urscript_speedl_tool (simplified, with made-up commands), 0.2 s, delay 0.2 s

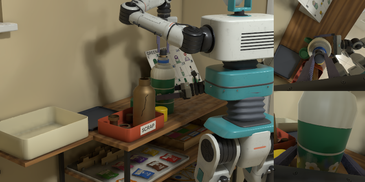R 114 632 2169, -98 18 6, 6 0 100, 123. L 133 401 2167, 0 100 0, 100 0 0, 34. Base. Camera 725, 0 27 96, 100 0 0

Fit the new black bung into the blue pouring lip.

right: speedl(in_tool([0.000, 0.000, 0.000, 0.00, 0.00, 0.00]), a=5)
right: rq_move(31)
left: speedl(in_tool([0.011, -0.006, 0.008, 0.00, 0.00, 0.00]), a=5)
left: rq_move(206)
set_base([0.000, 0.000, 0.00])
